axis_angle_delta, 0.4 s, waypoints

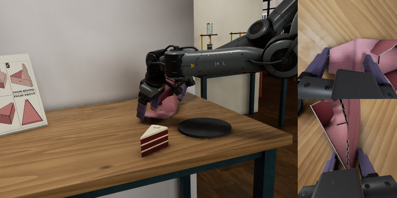R 614 -127 34, 11 68 -72, 99 -16 0, 46. L 644 91 38, 37 -26 -89, -21 -96 19, 82. Base. Camera 254 907 306, 41 -88 -24, -91 -41 -6

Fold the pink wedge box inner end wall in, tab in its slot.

right position: -0.4 0.1 -0.3; rotation: 0.32 0.78 0.54 0.3; gripper: 4.0
left position: -0.4 -0.1 -0.2; gripper: 7.8
base: 0.0 0.0 0.0
